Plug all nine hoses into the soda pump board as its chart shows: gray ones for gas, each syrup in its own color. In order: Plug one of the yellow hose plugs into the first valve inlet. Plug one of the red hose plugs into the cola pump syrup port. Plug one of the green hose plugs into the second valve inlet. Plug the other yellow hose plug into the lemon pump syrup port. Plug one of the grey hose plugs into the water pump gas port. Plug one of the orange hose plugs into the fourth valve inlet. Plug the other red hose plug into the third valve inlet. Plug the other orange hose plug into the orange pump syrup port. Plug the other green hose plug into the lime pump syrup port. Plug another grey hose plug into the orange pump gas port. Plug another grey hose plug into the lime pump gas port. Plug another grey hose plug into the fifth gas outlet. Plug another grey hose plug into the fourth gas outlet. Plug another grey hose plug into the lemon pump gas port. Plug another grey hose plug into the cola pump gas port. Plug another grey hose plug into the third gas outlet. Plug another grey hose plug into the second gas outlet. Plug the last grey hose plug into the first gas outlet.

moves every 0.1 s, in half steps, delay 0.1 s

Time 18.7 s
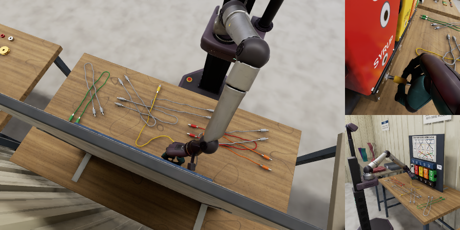C568 R498734281483591461408500540003t518533606i518557608m506545563r490544555l478542551e562629351

Rt501511494i503484489
Rt501513493i504482488
Rt502516491i504480485
R498498497t502517490i504479484l501500500
R500498496
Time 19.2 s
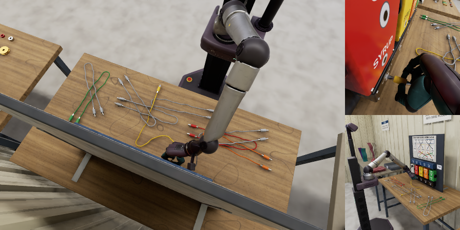C568 R498734281483591461408500540002t517533606i519556608m506545563r490544556l478542551e562629351

hold
R498496497
hold
hold
R501498502
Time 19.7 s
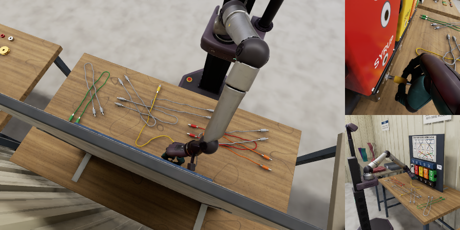C568 R498734281483591461408500540002t517534606i519556608m506545563r490544556l478542551e562629351

R504498510
R506496513
R505496516t502515492i504481486r500500499
R503494512t502511494i504484489m500500499l500500499
Rt501506497i502488493
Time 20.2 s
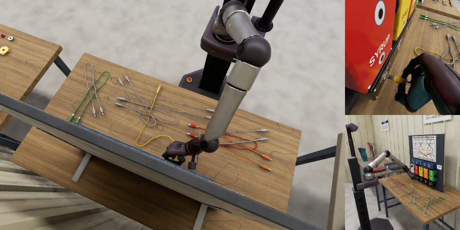C568 R499734282483590461408500540002t518534606i519556608m506545563r490544556l478542551e563628352

Rt501505497
hold
hold
hold
hold
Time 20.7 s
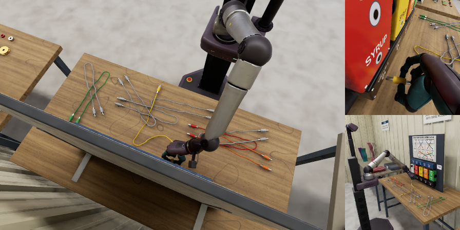C568 R499734283483591461408500540003t518533607i523556608m506545562r490543555l478542550e563627352

R500498500498514501500
R500498496498526501500
R500500493498524501500
R496500493
R495498496e483508496
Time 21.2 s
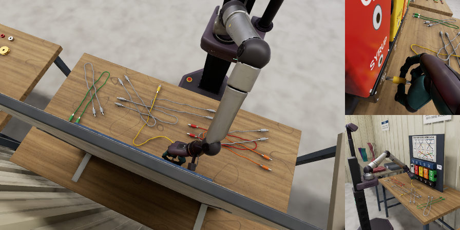C568 R499734282478590462413500550003t518533607i523556608m506545562r490543555l478542550e563630351

R495498496t502506497m500500501l500500501e480504498
R496498498e483502499
hold
R500498500
hold
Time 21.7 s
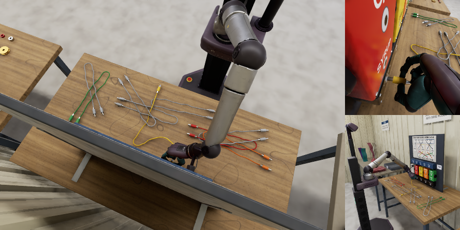C568 R498734281477590463414500551003t518533607i523556609m506545563r490543555l478542551e560631351

hold
R497500499
hold
R497500495498500501500t503506496i499488491l501500500
R496498493497500502500t503508496i499487491
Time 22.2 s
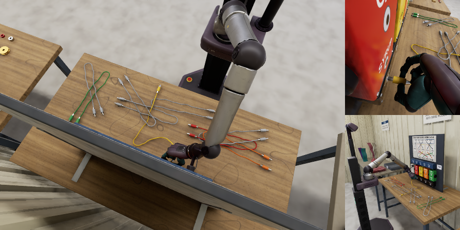C568 R498734281478590463414500551003t518533607i523556608m506545563r490544555l478542551e560631350

R495498489495500503500t503510495i500485490
R493496488t504512494
R493496485t504514493i504483489
R493496485t504516491i504481486
R494494483497500499500t505518490i504479485
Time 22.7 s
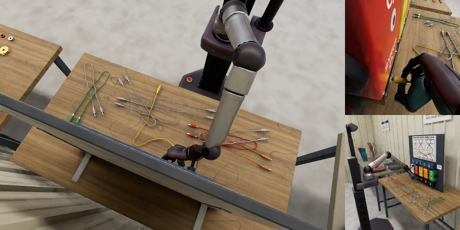C568 R498734278476589461414499551003t518533606i519556608m506545563r490544555l478542551e560633350

R493496481i505480485
hold
Rt503517489i504480486
R494494487
hold
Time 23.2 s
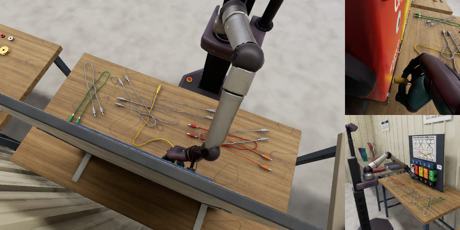C568 R497734277476589460414500551002t516534606i519557608m506545563r490544555l478542551e559634350

hold
R497496499
R499498506
R499498510
R499498510
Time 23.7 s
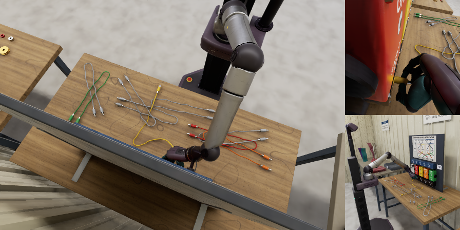C568 R497734277476588460414500551002t516534606i519557608m506545563r490544555l478542551e559634350

Rt503515490i503481487
R500498507t503516489i504480487
R500498507t503517489i504479486
hold
hold
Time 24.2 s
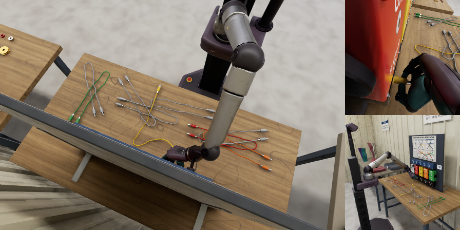C568 R497734277477588460414500551002t517534606i519557608m506545563r490544555l478542551e559633350

R499498503500500500500
hold
hold
hold
R499498503
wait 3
Rt502513493i503485491
Rt501504498i501495498
Rt500499500i500501500
Rt500496501i499503499
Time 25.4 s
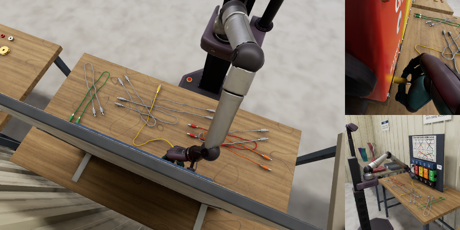C568 R497734277477589460414500550003t517534606i519558609m506545563r490544555l478542551e559633350

Rt500494501i499505499
Rt500491501i499509499m500499505r500499502l500499501
Rt500495500i499508499m500499506r500498506l501498505
Rt500499499i499504500m500500506r500496506l501497505
R500492504m500500506r500498506l501498506
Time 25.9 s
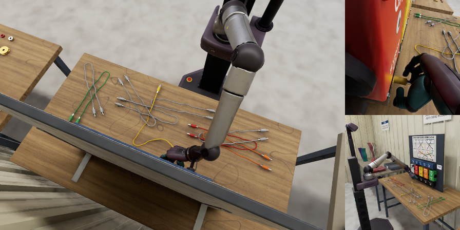C568 R497734277477589460414500551016t517525607i517567608m506544567r490542559l478540553e559633350

R506472520500506500500i500499500m500499505r500500504l500500503
R513450539500516500500t500501500m500499504r500501503l500500503
R527442566500538500500r500500502
R541450585500558500500m500500501r500500502
R559470590500574500500m500500501l500500501e508482509
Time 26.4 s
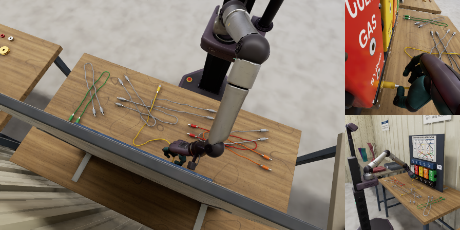C568 R500726285471588463422500562013t517527607i517567608m506544573r490541565l479539559e561627352

R574488588500582500500r500500501e486500500
R588504580502586499500e470518493
R596514574502586499500e458530486
R600522569502586499500e451538486
R595528565500586500500e441544485
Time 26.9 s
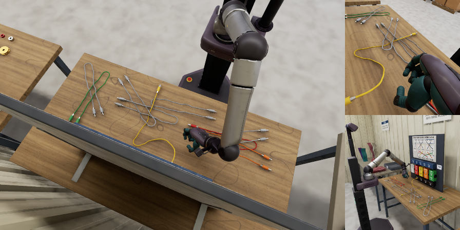C568 R517725304455588487473500596013t517527607i517567608m506543574r490541566l478539560e559625353

R580538556502582499500e430556487
R562546542502574499500e426568487
R534554524502562499500e432580486
R515554512500548500500e444574490
R501538506500530500500
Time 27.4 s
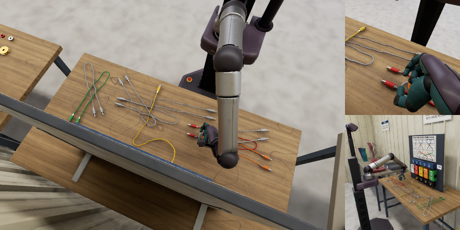C568 R532734314455588514529500596013t517527607i517567608m506543574r490541566l478539560e545637350

hold
hold
hold
R484514505499496498500
R470530512499494498500
R462544514499492498500
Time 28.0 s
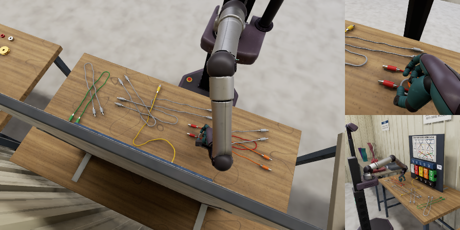C568 R532738315456588517537500593013t517527607i517567608m506543574r490541566l478539560e541644350

R465548515499492498500
R478544509
R490538506
R497524502
hold
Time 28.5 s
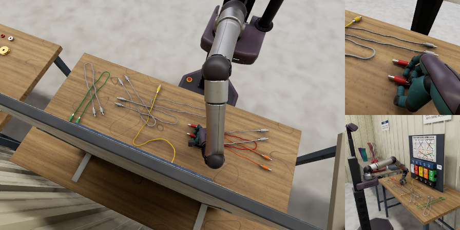C568 R525748317456589515533500594013t517527607i517567608m506543574r490541566l478539560e538649349

hold
hold
Rr500499500
Rm500500501
hold
